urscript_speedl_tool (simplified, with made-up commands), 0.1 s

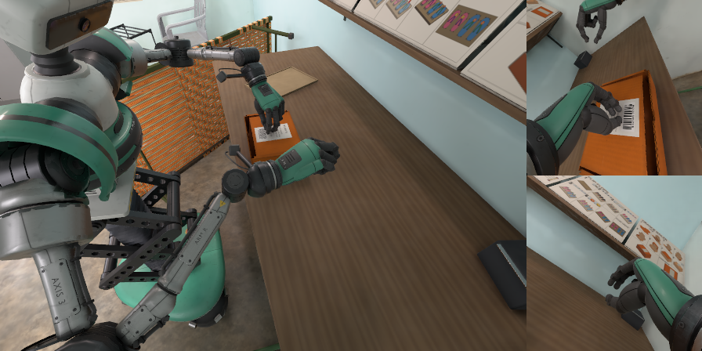R 125 388 377, 71 64 30, 59 -77 24, 16, tips 15 31 124, 23 62 125, 6 63 125, -10 40 66, -21 39 59. L -4 470 620, 6 99 -10, -56 12 82, 6, tips 15 -37 124, 24 -57 125, 6 -57 125, -10 -40 66, -21 -39 60. Base. Camera 1369, -3 75 66, 100 4 0

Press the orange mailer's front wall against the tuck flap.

right: speedl(in_tool([0.000, 0.000, 0.000, 0.00, 0.00, 0.00]), a=5)
right: rq_move(210)
right: set_thumb([0.000, 0.000, 0.000])
right: set_index([0.000, 0.000, 0.000])
right: set_middle([0.000, 0.000, 0.000])
right: set_ring([0.000, 0.000, 0.000])
right: set_little([0.000, 0.000, 0.000])
left: speedl(in_tool([0.051, 0.030, 0.033, 0.00, 0.00, 0.00]), a=5)
left: rq_move(239)
left: set_thumb([0.000, 0.000, 0.000])
left: set_index([0.000, 0.000, 0.000])
left: set_middle([0.000, 0.000, 0.000])
left: set_ring([0.000, 0.000, 0.000])
left: set_little([0.000, 0.000, 0.000])
set_base([0.000, 0.000, 0.00])
